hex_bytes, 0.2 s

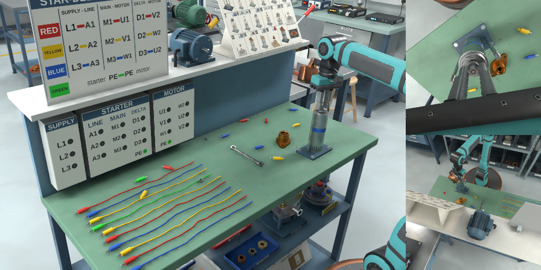R 463 608 1344, 0 100 0, -93 0 -37, 20. Base. Camera 811, 1 48 87, 100 -2 0

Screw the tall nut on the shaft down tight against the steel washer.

8008008008017FD2D2D13800800800
